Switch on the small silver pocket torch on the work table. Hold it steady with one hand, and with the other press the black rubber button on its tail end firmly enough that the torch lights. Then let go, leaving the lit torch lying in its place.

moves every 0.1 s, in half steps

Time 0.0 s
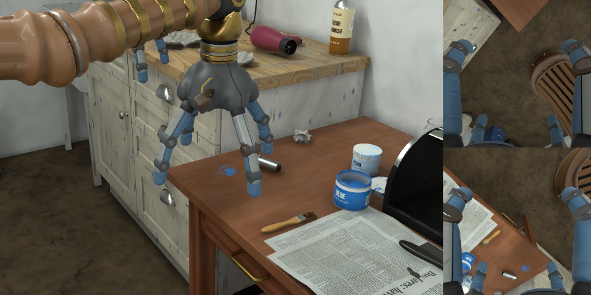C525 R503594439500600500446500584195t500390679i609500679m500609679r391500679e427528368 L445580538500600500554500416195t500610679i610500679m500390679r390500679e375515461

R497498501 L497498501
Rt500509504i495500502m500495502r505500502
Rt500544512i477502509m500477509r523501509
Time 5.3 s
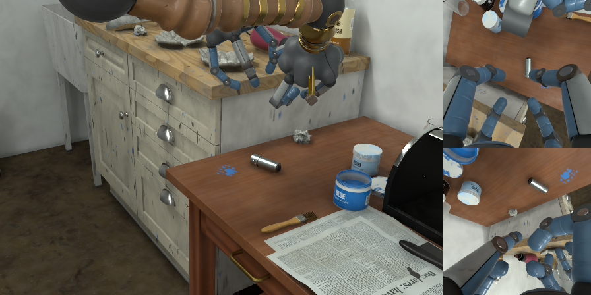C525 R552589513507578562435456563014t500500678i534500632m500534632r466500632e463515409 L523587536544590500504498400065t500543679i542500679m500458679r458500679e401506486

R496548500e503538512 L496550500e505540513
R495546502e503536512 L495546502e505538513
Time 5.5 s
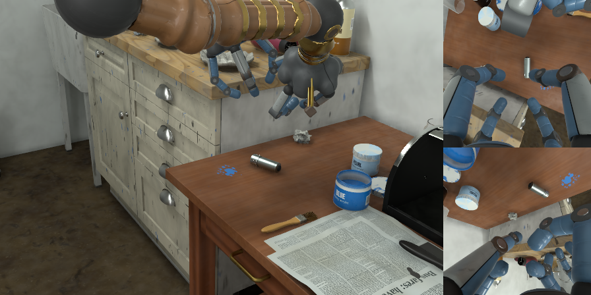C525 R552595513507578562435456562014t500500678i534500632m500534632r466500632e463520409 L523593536544590500504498400065t500543679i542500679m500458679r458500679e401511486

R496540500e504534511 L495540502e506536511
R496534500e505534509 L496534500e507536510
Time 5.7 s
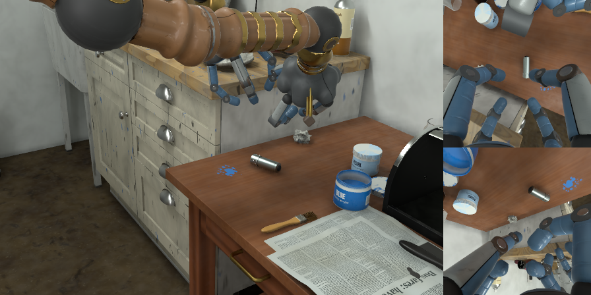C525 R552599513507578562435456562014t500500678i534500632m500534632r466500632e463525409 L523597537544590500504498400065t500543679i542500679m500458679r458500679e401516486

R496534498e505536509 L496536498e507536510
R496538498e504536511 L497540501e506536511
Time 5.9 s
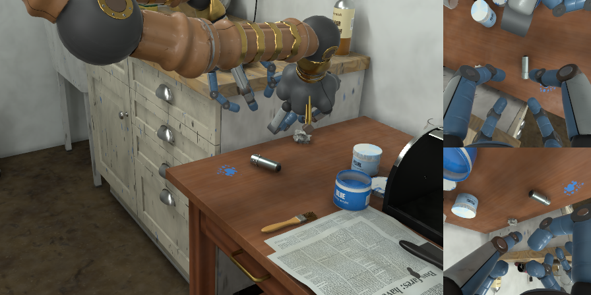C525 R552604513507578562435456562014t500500678i534500632m500534632r466500632e463529409 L523602536544590500504498400065t500543679i542500679m500458679r458500679e401521486

R497540501e504534511 L497540501e506536511
R497540501e506534511 L497538501e504538511
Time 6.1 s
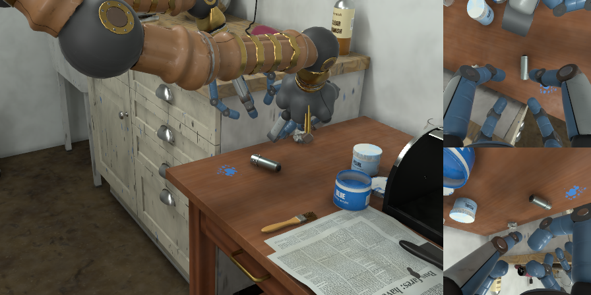C525 R552609513507578562435456562014t500500678i534500632m500534632r466500632e463534409 L523606536544590500504498400065t500543679i542500679m500458679r458500679e401525486

R496538500e505536509 L496538500e505538509
R496536500e505536509 L496538500e505536509
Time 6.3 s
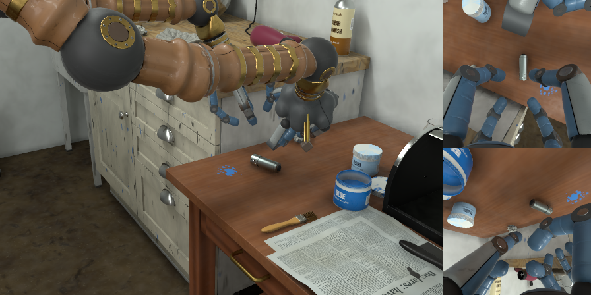C525 R552613513507578562435456562014t500500678i534500632m500534632r466500632e463538409 L523611537544590500504498400065t500543679i542500679m500458679r458500679e401530486

R496536500e505536509 L496536498e507536510
R496536500e505536509 L497538501e507536510
